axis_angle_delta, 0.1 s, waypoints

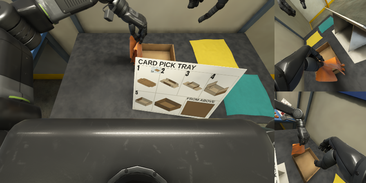R 436 -201 374, 9 35 -93, 84 48 26, 44, tips 15 17 124, 21 76 126, 4 76 126, -13 77 122, -27 79 109. L 492 -8 211, -1 -8 -100, 2 100 -8, 0, tips 14 -42 124, 22 -54 126, 2 -50 125, -13 -47 122, -28 -49 109. Base. Head 0 66. Camera 60 -1 573, 39 0 -92, 0 -100 0

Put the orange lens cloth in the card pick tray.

right position: 0.1 -0.1 0.0; rotation: 0.11 -0.28 -0.95 0.7; gripper: 4.3; thumb: 0.0 0.0 0.0; ring: 0.0 0.0 0.0; little: 0.0 0.0 0.0
left position: 4.0 -6.6 0.1; rotation: 0.64 -0.54 0.55 0.4; thumb: 0.7 -4.1 -2.5; index: -0.3 2.5 -1.2; middle: 0.3 1.2 -0.7; ring: 0.0 0.0 0.0; little: 0.0 -0.1 0.0
base: 0.1 -0.1 0.0
head: 0.3 -0.5
